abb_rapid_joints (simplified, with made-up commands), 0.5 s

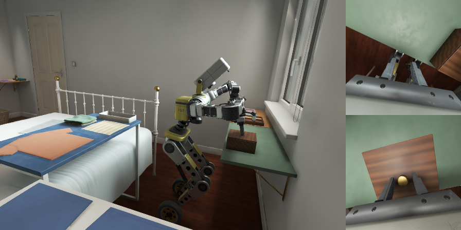R joints 101 38 -90 124 -92 90 -92, 379 -107 861, 23 -1 -97, -3 -100 0, 46. L joints 121 47 -96 131 -63 89 -84, 293 141 917, 0 0 -100, 23 -97 0, 40. Torso joints 256. Base. Camera 315 -1432 1287, -30 92 -26, 94 33 6
T_ROB_R: MoveAbsJ [100.7,38.4,-89.6,124.1,-92.3,90.5,-92.4], v10, fine, tool0;
T_ROB_R: g_MoveTo 46.0;
T_ROB_L: MoveAbsJ [120.8,46.7,-95.5,130.7,-63.1,89.3,-84.2], v10, fine, tool0;
T_ROB_L: g_MoveTo 39.6;
Set_torso [255.9];
Set_base [0.0,0.0,0.0];

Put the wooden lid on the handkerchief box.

T_ROB_R: MoveAbsJ [105.5,38.8,-84.4,121.2,-82.9,95.7,-95.2], v150, fine, tool0;
T_ROB_R: g_MoveTo 64.0;
